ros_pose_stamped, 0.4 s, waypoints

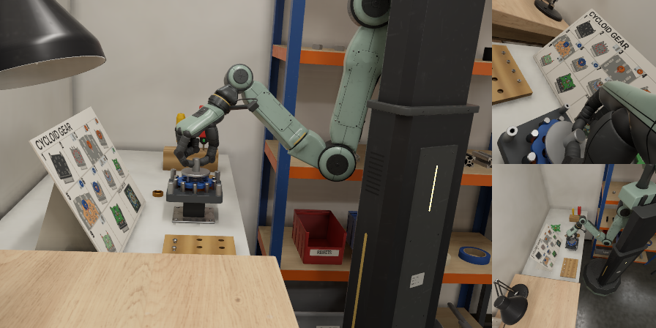R 257 385 135, 0 3 -100, -3 100 3, 6, tips 22 38 128, 24 71 131, 8 54 76, -14 51 67. Base. Camera -864 949 487, 81 -52 -26, -52 -85 7
pose: {position: {x: 0.2571, y: 0.3851, z: 0.1351}, orientation: {x: 0.015, y: -1.000, z: -0.016, w: 0.001}}
gripper: {position: 0.0057}
thumb: {thumb_x: 0.0221, thumb_y: 0.0376, thumb_z: 0.1283}
index: {index_x: 0.0243, index_y: 0.0712, index_z: 0.1306}
middle: {middle_x: 0.0081, middle_y: 0.0538, middle_z: 0.0759}
ring: {ring_x: -0.0137, ring_y: 0.0509, ring_z: 0.0674}
base: {forward: 0.0000, left: 0.0000, turn_left: 0.000}

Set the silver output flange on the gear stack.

pose: {position: {x: 0.2569, y: 0.3855, z: 0.1208}, orientation: {x: 0.015, y: -1.000, z: -0.020, w: -0.003}}
gripper: {position: 0.0000}
thumb: {thumb_x: 0.0227, thumb_y: 0.0442, thumb_z: 0.1260}
index: {index_x: 0.0256, index_y: 0.0643, index_z: 0.1267}
middle: {middle_x: 0.0081, middle_y: 0.0533, middle_z: 0.0762}
ring: {ring_x: -0.0136, ring_y: 0.0509, ring_z: 0.0673}
